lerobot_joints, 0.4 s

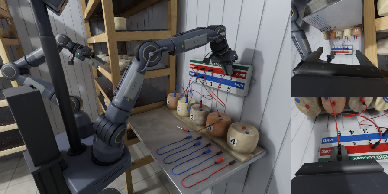R joints -10 31 -50 45 12 68 -10, 611 -474 1234, 53 -21 -82, 36 93 0, 10. L joints -31 -39 8 113 4 64 -17, 229 103 1292, 52 -63 -58, 77 64 0, 110. Torso joints 519. Base. Camera -213 -682 1404, 67 65 -36, 68 -73 -5
{"right_j1.pos": -10.3, "right_j2.pos": 30.9, "right_j3.pos": -49.9, "right_j4.pos": 45.2, "right_j5.pos": 12.3, "right_j6.pos": 68.1, "right_j7.pos": -10.1, "right_grip.pos": 10, "left_j1.pos": -31.0, "left_j2.pos": -38.8, "left_j3.pos": 8.5, "left_j4.pos": 113.4, "left_j5.pos": 4.0, "left_j6.pos": 64.2, "left_j7.pos": -17.1, "left_grip.pos": 100, "t1.pos": 518.7, "forward.pos": 0.0, "left.pos": 0.0, "turn_left.pos": 0.0}

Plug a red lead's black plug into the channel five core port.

{"right_j1.pos": -6.5, "right_j2.pos": 33.9, "right_j3.pos": -48.3, "right_j4.pos": 39.9, "right_j5.pos": 14.5, "right_j6.pos": 67.4, "right_j7.pos": -10.4, "right_grip.pos": 0, "left_j1.pos": -31.0, "left_j2.pos": -38.6, "left_j3.pos": 8.4, "left_j4.pos": 113.4, "left_j5.pos": 4.0, "left_j6.pos": 64.1, "left_j7.pos": -17.2, "left_grip.pos": 100, "t1.pos": 518.8, "forward.pos": -0.4, "left.pos": 0.2, "turn_left.pos": 0.0}
